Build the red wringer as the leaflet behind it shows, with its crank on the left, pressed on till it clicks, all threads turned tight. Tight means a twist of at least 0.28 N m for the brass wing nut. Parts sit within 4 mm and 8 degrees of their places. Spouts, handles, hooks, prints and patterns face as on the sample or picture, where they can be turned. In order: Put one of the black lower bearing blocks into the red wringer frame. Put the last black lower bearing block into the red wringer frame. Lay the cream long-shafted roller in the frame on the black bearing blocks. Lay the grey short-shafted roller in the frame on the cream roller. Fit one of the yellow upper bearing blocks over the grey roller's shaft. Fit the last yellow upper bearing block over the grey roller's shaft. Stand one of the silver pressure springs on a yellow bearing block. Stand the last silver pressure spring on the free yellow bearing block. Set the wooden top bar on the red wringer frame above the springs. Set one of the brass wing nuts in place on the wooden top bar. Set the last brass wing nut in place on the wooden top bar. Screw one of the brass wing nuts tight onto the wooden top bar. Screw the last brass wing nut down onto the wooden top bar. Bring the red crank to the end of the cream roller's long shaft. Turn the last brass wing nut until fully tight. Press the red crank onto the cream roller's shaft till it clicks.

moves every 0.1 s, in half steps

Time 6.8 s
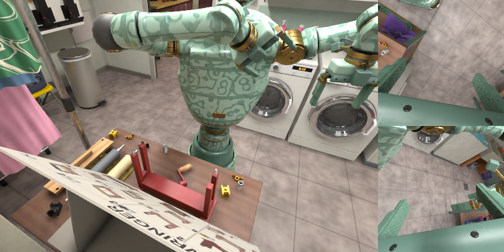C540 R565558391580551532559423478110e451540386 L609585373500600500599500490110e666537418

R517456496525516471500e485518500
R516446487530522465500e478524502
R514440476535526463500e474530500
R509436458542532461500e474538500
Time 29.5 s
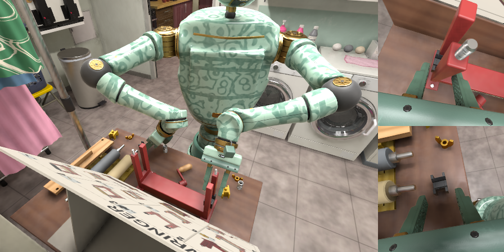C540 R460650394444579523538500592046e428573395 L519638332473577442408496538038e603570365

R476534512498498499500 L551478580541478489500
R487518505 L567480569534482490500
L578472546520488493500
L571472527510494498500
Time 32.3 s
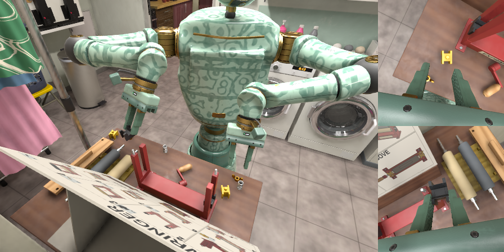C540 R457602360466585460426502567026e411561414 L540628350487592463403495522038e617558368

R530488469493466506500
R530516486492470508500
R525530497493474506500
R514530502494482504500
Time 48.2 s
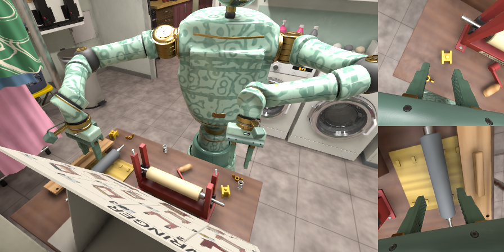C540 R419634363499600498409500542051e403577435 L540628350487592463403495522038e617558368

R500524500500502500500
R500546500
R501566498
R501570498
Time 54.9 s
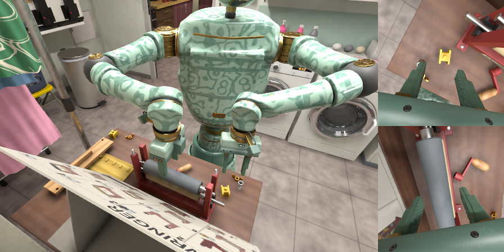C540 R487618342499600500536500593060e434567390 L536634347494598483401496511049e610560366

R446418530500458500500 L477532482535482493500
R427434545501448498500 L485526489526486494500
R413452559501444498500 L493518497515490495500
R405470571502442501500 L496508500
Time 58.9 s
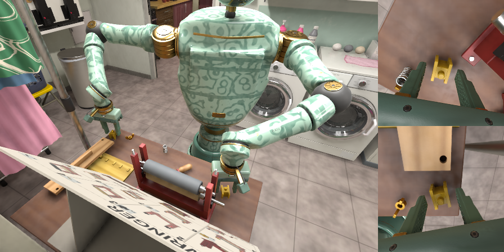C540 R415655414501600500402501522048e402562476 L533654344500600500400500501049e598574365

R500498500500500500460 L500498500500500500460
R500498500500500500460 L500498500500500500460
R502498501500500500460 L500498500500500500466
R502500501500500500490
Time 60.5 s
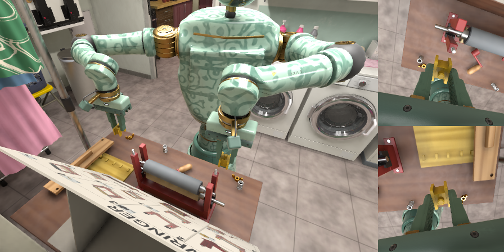C540 R439618382500600500405500531025e400567443 L526607339500600500407500537025e593549367

R566426419500510500500 L452476439500514500500
R566428419500510500500 L465496453
R567432424500510500500 L479506472
R559448436500508500500 L492508488
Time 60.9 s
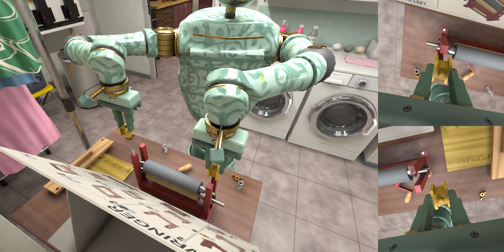C540 R455601362500600500408500539025e408561419 L518604328500600501410499543025e579552368

R552468448500506500500 L499502497
R538496462498506499500
R525520476498504499500
R514532488
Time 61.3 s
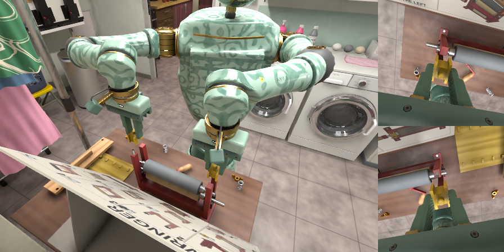C540 R463601354500600501409500542025e415559408 L517605328500600500410499543025e578553368

R505528498498502499500
R502518501
hold
hold
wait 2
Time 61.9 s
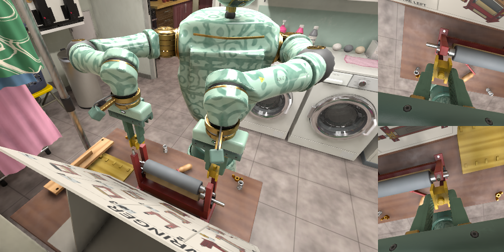C540 R463605354500600500410500543025e415562408 L518605328500600500410499543025e578553368

R497510501 L499512502
R497524501 L499526502498502499500
R497528501 L499532502
R499526502 L500528500
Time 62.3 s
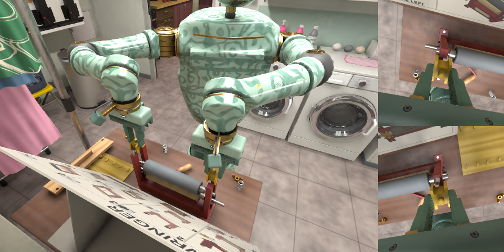C540 R463609354500600500410500543025e415564408 L517609328500600500410500544025e578555368

R499532502 L499532502
R499542502 L501540503
R499546502 L499546502e501520498
R501544503 L500546500
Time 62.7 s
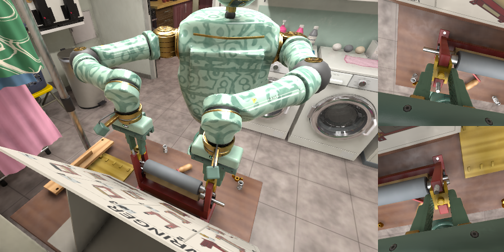C540 R463618354501600500410501543025e415569409 L517618328500600500410500544025e579560367

R501536503 L500536500
R499526502 L501526503
R501520503503500499500 L501520503
R501518503 L500518500
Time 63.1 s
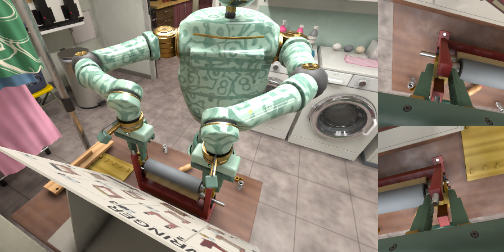C540 R463623354501600500410501543025e415572409 L517624328500600500410500544025e579564367

R501520503 L500510500
L500504500
hold
hold
L500502500501500498510
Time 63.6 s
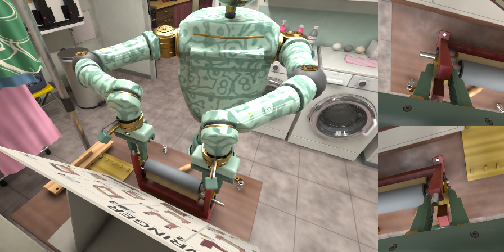C540 R463623354501600499410501543025e415572409 L517626329500600499410500544025e578565367

L500502500501500498507
hold
hold
R499512502 L499490497
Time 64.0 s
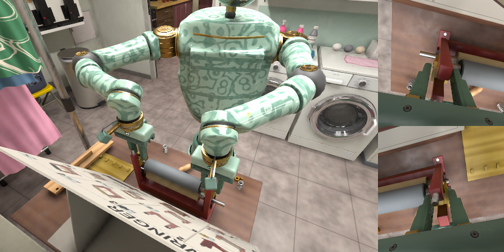C540 R463623354501600499410501543025e415572409 L517627329500600500410501544032e578565367

R499496502 L500476496
R501474503 L499452491
R502448501 L498422488
R502434501 L505408489
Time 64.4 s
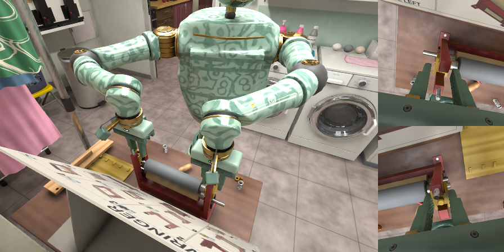C540 R463620354501600501410500543025e415569408 L517619327501600500410501544032e577560368

R499432502 L513414490e501452507
R500440500 L522436498e520456504
R502456501 L535462510
R502472501 L547492528499500502509
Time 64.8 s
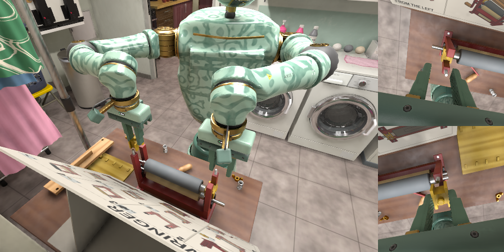C540 R463605354501600500410500543025e415562408 L522602326501600499410501544032e581551368

L558526544
L562552554
L563574561
L561588562
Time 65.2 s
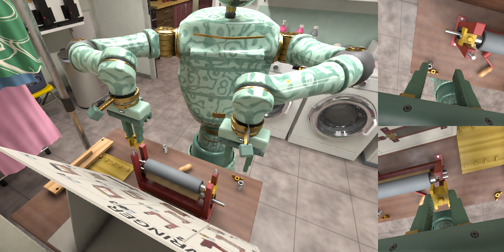C540 R463604354501600501410500543025e415562408 L535612337500600498410500544041e602554366

R501498503 L557596561
L547596554
L534588542e539544505
L523570529
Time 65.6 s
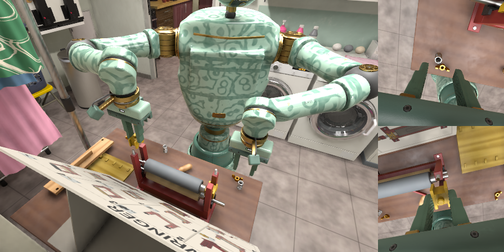C540 R463604354501600501410500543025e415562408 L545632348500600499410500544041e615564367

L512546514
L504524506
L503510503
hold
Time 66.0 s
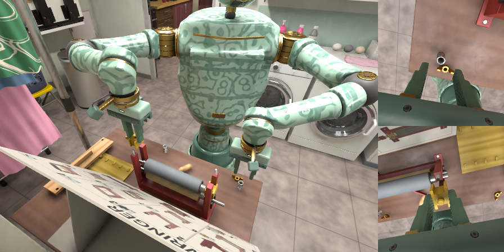C540 R463604354501600501410500543025e415562408 L547639350500600499410500544041e616568367

hold
hold
hold
R500512500
R500526500
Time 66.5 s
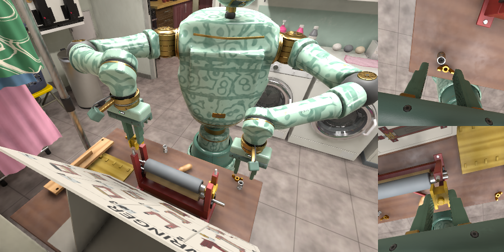C540 R463606354501600501410500543025e415562408 L547639350500600499410500544041e616568367

R499530502
R499528502
R502532501
R502540501
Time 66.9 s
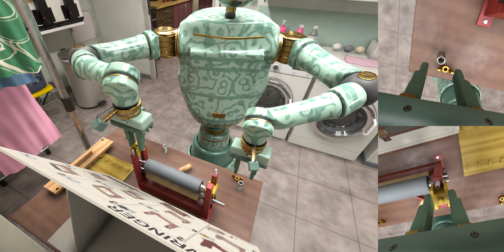C540 R463612354501600501410500543025e415566408 L547639350500600499410500544041e616568367

R499546502 L500500500
R499546502
R499536502
R501526503
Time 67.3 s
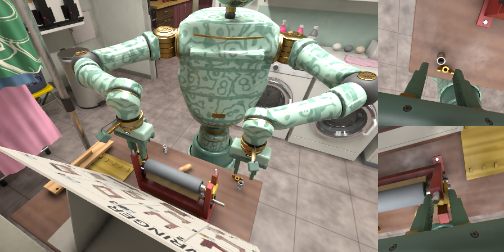C540 R463622354501600501410500543025e415572409 L547639350500600499410500544041e616568367

R501520503
R501518503
hold
hold
hold
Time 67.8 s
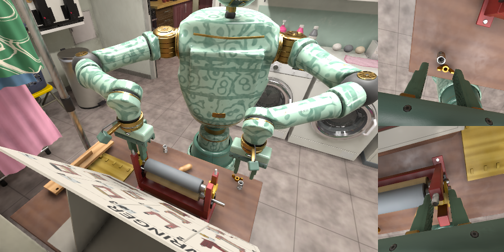C540 R463623354501600499410501543025e415573409 L547639350500600499410500544041e616568367

hold
hold
L499498497
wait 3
R499504502
R499486502
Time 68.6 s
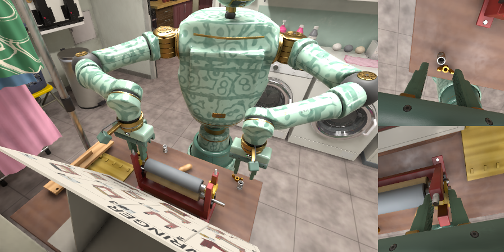C540 R463623354501600500410501543025e415573409 L547639350500600499410500544041e616568367

R502460501
R502438501
R501432503
R500436500
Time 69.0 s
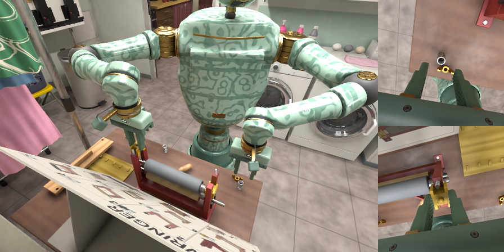C540 R463610354501600500410501543025e415566408 L547639350500600499410500544041e616568367

R500448500
R502462501
R502482501
R500494500
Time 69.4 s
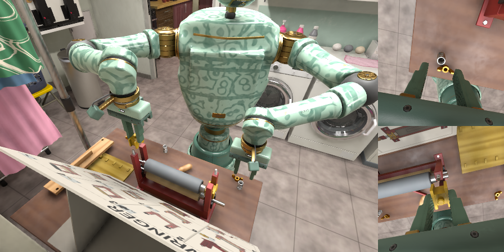C540 R463604354501600501410500543025e415562408 L547639350500600499410500544041e616568367

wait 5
L499500502
hold
L501500503
hold
hold
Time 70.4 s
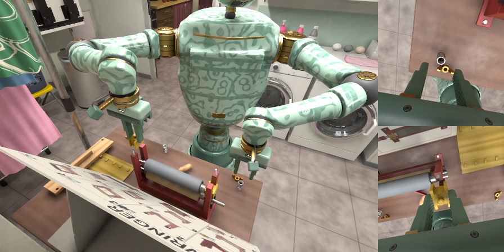C540 R463604354501600501410500543025e415562408 L547639350500600499410500544041e616568367

R485498509498500499500
R470498516497500497500
R457506521497500492500
R453518524495500487500
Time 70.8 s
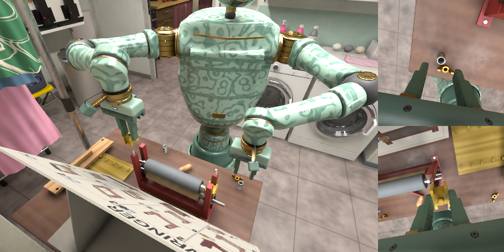C540 R457604357504600499410504543025e411563414 L547639350500600499410500544041e616568367

R463542521491500481500
R478564512488500476500
R491582505489500474500
R500586500488500476500
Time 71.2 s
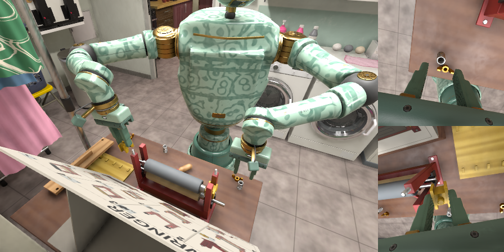C540 R452618359521597492412522542025e405572427 L547639350500600499410500544041e616568367

R503574499490500483500
R504558502
R506538500
R507524499
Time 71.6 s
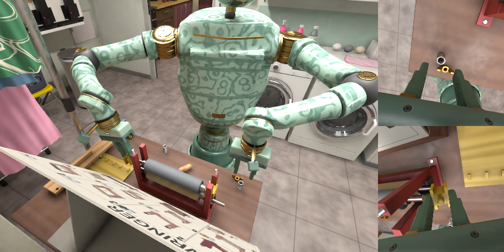C540 R452631359528595487414531541025e404577431 L547639350500600499410500544041e616568367

R508514497
R510504498
R508500497
R505500498e502496494
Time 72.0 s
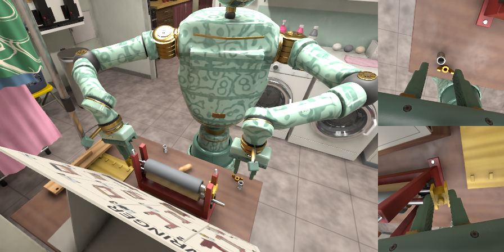C540 R454633358528595487414531541025e404578430 L547639350500600499410500544041e616568367

R507500499499500497500e501494498
hold
R504498500500500500500
hold
